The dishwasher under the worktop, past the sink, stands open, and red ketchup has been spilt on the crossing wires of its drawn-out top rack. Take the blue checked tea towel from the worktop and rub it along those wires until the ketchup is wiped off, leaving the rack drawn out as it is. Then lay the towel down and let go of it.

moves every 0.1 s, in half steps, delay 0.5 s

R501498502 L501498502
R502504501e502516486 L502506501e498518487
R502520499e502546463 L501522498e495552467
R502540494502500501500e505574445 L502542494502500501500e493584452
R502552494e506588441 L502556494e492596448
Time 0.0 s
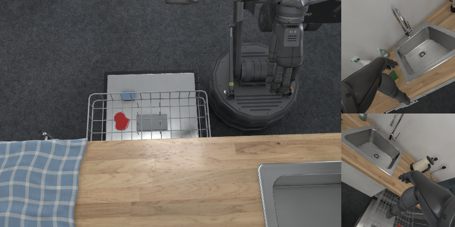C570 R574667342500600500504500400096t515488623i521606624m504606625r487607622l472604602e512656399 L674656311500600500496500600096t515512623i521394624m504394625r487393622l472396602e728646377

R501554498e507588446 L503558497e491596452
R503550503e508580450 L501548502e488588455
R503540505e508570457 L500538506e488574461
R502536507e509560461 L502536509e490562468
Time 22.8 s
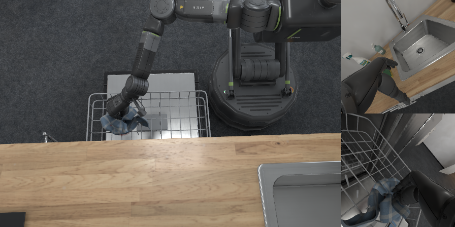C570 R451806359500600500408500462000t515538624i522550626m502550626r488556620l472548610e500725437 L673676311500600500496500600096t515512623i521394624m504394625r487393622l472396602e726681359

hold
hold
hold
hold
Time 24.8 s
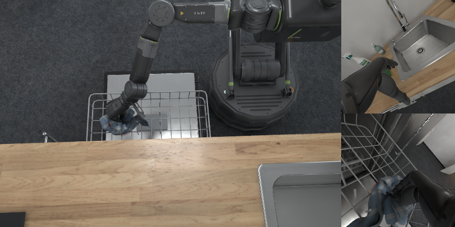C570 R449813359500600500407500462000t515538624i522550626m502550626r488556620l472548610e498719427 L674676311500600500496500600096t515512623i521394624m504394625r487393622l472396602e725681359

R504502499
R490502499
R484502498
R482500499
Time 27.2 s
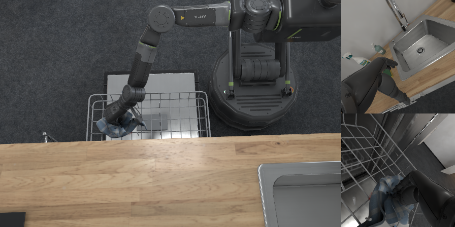C570 R447814355500600500407500462000t515538624i522550626m502550626r488556620l472548610e498718421 L674676311500600500496500600096t515512623i521394624m504394625r487393622l472396602e726681359

R502502499
R478502498
R464502496
R459502499
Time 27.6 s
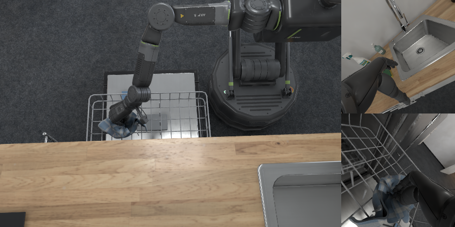C570 R453814354500600500407500462000t515538624i522550626m502550626r488556620l472548610e498718423 L674676311500600500496500600096t515512623i521394624m504394625r487393622l472396602e726681359

R459502499
R468500501
R499500504
R529502508
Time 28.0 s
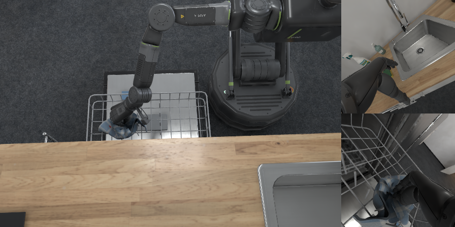C570 R452814353500600500407500462000t515538624i522550626m502550626r488556620l472548610e498718422 L674676311500600500496500600096t515512623i521394624m504394625r487393622l472396602e726681359

R543502510
R547502509
R550502508
R546502507
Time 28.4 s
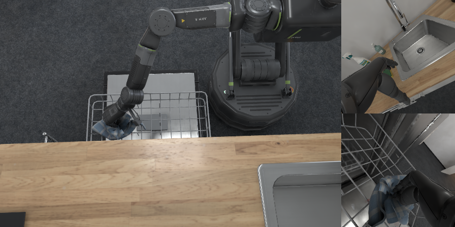C570 R446814353500600500407500462000t515538624i522550626m502550626r488556620l472548610e498717417 L674676311500600500496500600096t515512623i521394624m504394625r487393622l472396602e726681359

R527502506
hold
hold
hold
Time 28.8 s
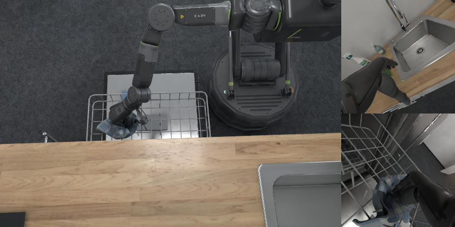C570 R453814354499600500407499462000t515538624i522550626m502550626r488556620l472548610e498717422 L674676311500600500496500600096t515512623i521394624m504394625r487393622l472396602e726681359

hold
hold
hold
R503502503
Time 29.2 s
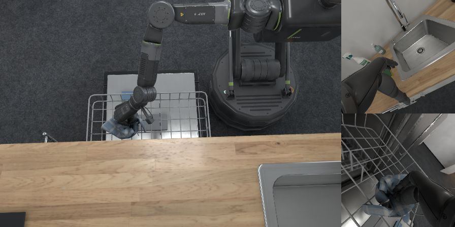C570 R458814355500600500407500462000t515538624i522550626m502550626r488556620l472548610e498717425 L674676311500600500496500600096t515512623i521394624m504394625r487393622l472396602e726681359

R491502504
R471502506
R456502508
R450502508
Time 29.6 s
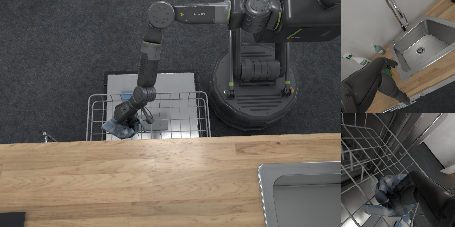C570 R458814355500600500407500462000t515538624i522550626m502550626r488556620l472548610e498717425 L674676311500600500496500600096t515512623i521394624m504394625r487393622l472396602e726681359

R448502508
R447502510
R474502511
R513500512
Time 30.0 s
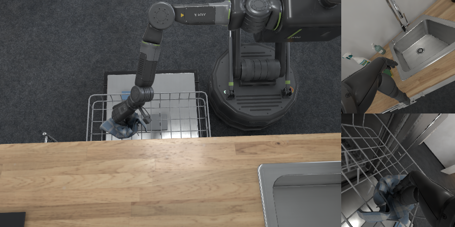C570 R454814355500600500408500462000t515538624i522550626m502550626r488556620l472548610e498717424 L674676311500600500496500600096t515512623i521394624m504394625r487393622l472396602e726681359

R542500514
R553502511
R555502510
R555502510
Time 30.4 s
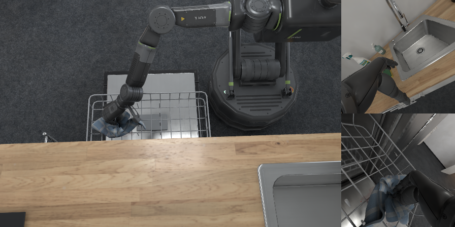C570 R444814356500600500407500462000t515538624i522550626m502549626r488556620l472548610e498717419 L674676311500600500496500600096t515512623i521394624m504394625r487393622l472396602e725681359

R529502508
R487504509
R458504509 L499498502
R443502509
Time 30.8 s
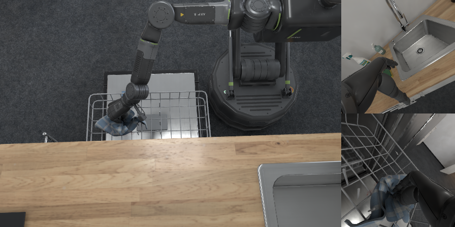C570 R451814358499600500407499462000t515538624i522550626m502550626r488556620l472548610e498717424 L673676311500600500496500600096t515512623i521394624m504394625r487393622l472396602e725681359

R441502508
R441502508
R470502510
R513502512
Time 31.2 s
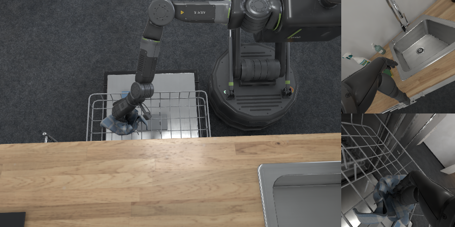C570 R454814359500600500408500462000t515538624i522550626m502549626r488556620l472548610e498717427 L674676311500600500496500600096t515512623i521394624m504394625r487393622l472396602e726681359

R544502513
R559502513 L503498503
R561502511
R559502511
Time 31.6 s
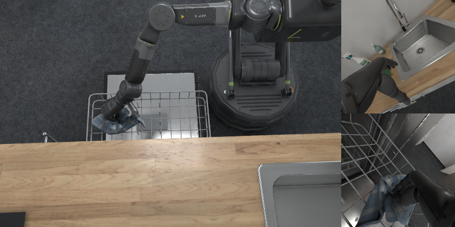C570 R443814360500600500407500462000t515538624i522550626m502549626r488556620l472548610e498717422 L674676311500600500496500600096t515512623i521394624m504394625r487393622l472396602e725681359

R531502509
R486504506
R454504508
R439502510
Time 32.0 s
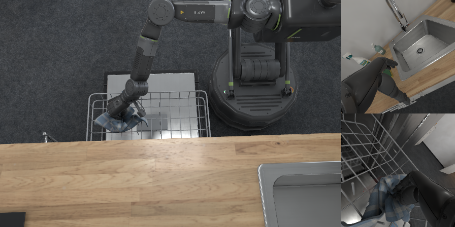C570 R451814362499600500407499462000t515538624i522550626m502550626r488556620l472548610e498716427 L673676311500600500496500600096t515512623i521394624m504394625r487393622l472396602e725681359

R437502509
R437502509
R468502510
R516502511
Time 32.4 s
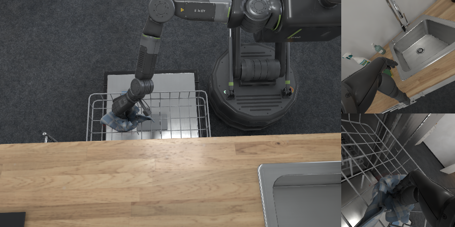C570 R453814363500600500408500462000t515538624i522550626m502549626r488556620l472548610e498716430 L674676311500600500496500600096t515512623i521394624m504394625r487393622l472396602e726681359

R549500512
R561502511
R564502510
R564502510 L502498501
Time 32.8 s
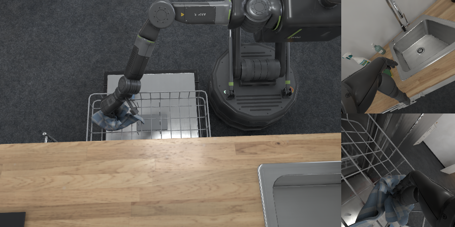C570 R441814364500600500407500462000t515538624i522550626m502549626r488556620l472548610e498716425 L674676311500600500496500600096t515512623i521394624m504394625r487393622l472396602e725681359

R535502510
R486504506
R453504505
R440502508
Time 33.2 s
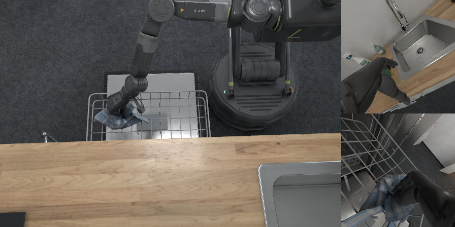C570 R450814366499600500407499462000t515538624i522550626m502550626r488556620l472548610e498715430 L673676311500600500496500600096t515512623i521394624m504394625r487393622l472396602e725681359

R437502509
R440502508 L501498502
R462500508
R500500508
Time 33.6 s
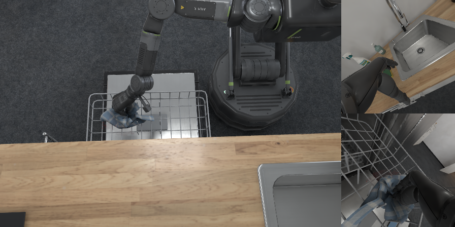C570 R453814367500600500408500462000t515538624i522550626m502549626r488556620l472548610e498714432 L674676311500600500496500600096t515512623i521394624m504394625r487393622l472396602e725681359

R524502509
R535502510
R540502507
R540502507
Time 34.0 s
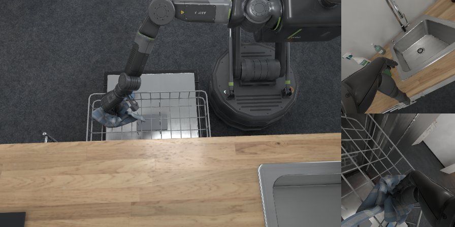C570 R441814368500600500407500462000t515538624i522550626m502549626r488556620l472548610e498715427 L674676311500600500496500600096t515512623i521394624m504394625r487393622l472396602e725681359

R532502505
hold
L499498502
hold
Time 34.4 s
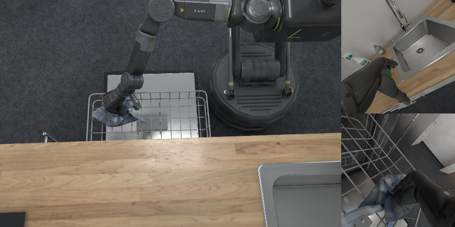C570 R446814369500600500407500462000t515538624i522550626m502550626r488556620l472548610e498714429 L674676311500600500496500600096t515512623i521394624m504394625r487393622l472396602e725681359

hold
hold
hold
hold
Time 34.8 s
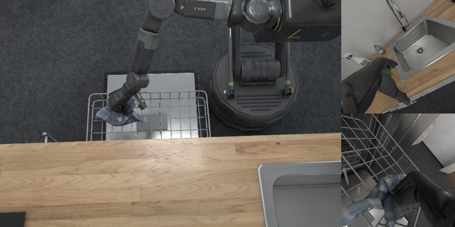C570 R450814370499600500407499462000t515538624i522550626m502550626r488556620l472548610e498713432 L674676311500600500496500600096t515512623i521394624m504394625r487393622l472396602e726681359

hold
R504478501
R506454502
R504430501 L503498503
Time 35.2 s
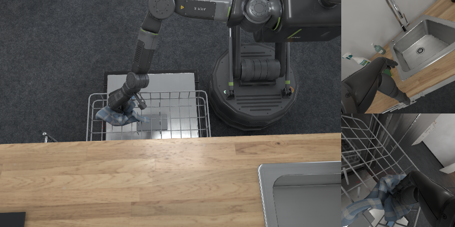C570 R450814370500600500407500462000t515538624i522550626m502550626r488556620l472548610e498713432 L674676311500600500496500600096t515512623i521394624m504394625r487393622l472396602e725681359

R504410499499500502500
R505396497e513482549
R505390495498500501500e513486548
R508388494498500501500e513488541
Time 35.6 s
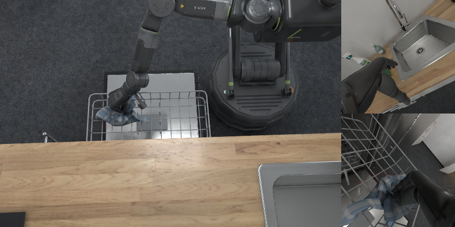C570 R450813370500600500407500462000t515538624i522550626m502550626r488556620l472548610e498713433 L673676311500600500496500600096t515512623i521394624m504394625r487393622l472396602e725681359

R508388494497500503500e513488535
R510388493497498503500e511488526
R512390489e508490517
R514388487497498503500e504492507
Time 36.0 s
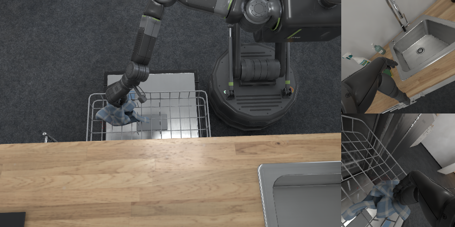C570 R451793369499600500407499462000t515538624i522550626m502550626r488556620l472548610e501709443 L674676311500600500496500600096t515512623i521394624m504394625r487393622l472396602e726681359

R517390484e503494505
R520390483495500503500e499496498
R521392479495498505500e496498491
R523392477495498505500e494498484
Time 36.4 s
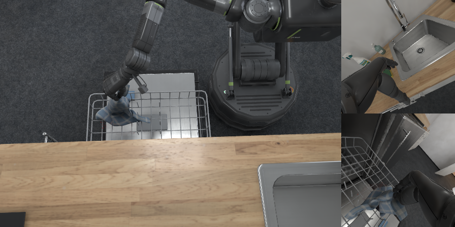C570 R453770367497600497408496462000t515538624i522550626m502550626r488556620l472548610e503706451 L674676311500600500496500600096t515512623i521394624m504394625r487393622l472396602e726681359

R526394474495498505500e491500474
R529396471493498504500e488502468
R532398470492498506500e485502456 L501498502
R535400464492496506500
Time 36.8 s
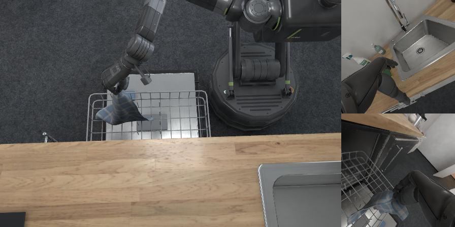C570 R456747363494600494408493461000t515538624i522550626m502550626r488556620l472548610e504705452 L674676311500600500496500600096t515512623i521394624m504394625r487393622l472396602e726681359

R538402461492496506500
R544406456490496505500
R546412455490496507500
R544424456490496507500
